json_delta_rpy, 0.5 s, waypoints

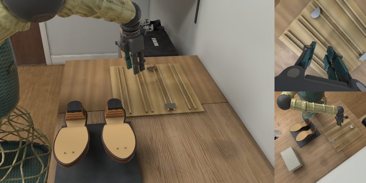R 676 79 100, 12 13 -98, 61 -79 -3, 36. Base. Camera 694 -889 655, -1 82 -58, 100 3 3

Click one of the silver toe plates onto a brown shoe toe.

{"arm": {"position": {"x": 61.8, "y": 119.6, "z": -35.7}, "rotation": {"roll": 4.7, "pitch": -4.8, "yaw": -35.0}, "grip": 0.31}}
